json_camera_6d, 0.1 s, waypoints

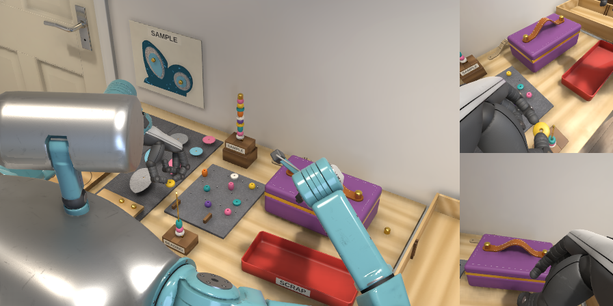R 162 85 1206, -31 45 84, 78 -39 49, 13, tips 15 27 124, 16 67 126, 6 44 74. L -133 70 1304, 8 99 6, -74 10 -67, 7, tips 17 -30 107, 18 -60 108, 7 -44 68. Base. Camera 1026, 0 -79 -61
{"right": {"position": [0.162, 0.085, 1.206], "rotation": [-0.544, -0.807, 0.230, 0.780, -0.387, 0.492], "gripper": 0.013, "thumb": [0.015, 0.027, 0.124], "index": [0.016, 0.067, 0.126], "middle": [0.006, 0.044, 0.074]}, "left": {"position": [-0.133, 0.070, 1.304], "rotation": [0.668, -0.015, -0.744, -0.739, 0.100, -0.666], "gripper": 0.007, "thumb": [0.017, -0.030, 0.107], "index": [0.018, -0.060, 0.108], "middle": [0.007, -0.044, 0.068]}, "base": [0.000, 0.000, 0.000]}

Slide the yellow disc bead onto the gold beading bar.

{"right": {"position": [0.161, 0.085, 1.206], "rotation": [-0.545, -0.807, 0.229, 0.780, -0.387, 0.492], "gripper": 0.013, "thumb": [0.015, 0.027, 0.124], "index": [0.015, 0.067, 0.126], "middle": [0.006, 0.044, 0.074]}, "left": {"position": [-0.133, 0.070, 1.303], "rotation": [0.671, -0.018, -0.741, -0.737, 0.091, -0.669], "gripper": 0.003, "thumb": [0.017, -0.031, 0.105], "index": [0.019, -0.055, 0.106], "middle": [0.007, -0.044, 0.068]}, "base": [0.000, 0.000, 0.001]}
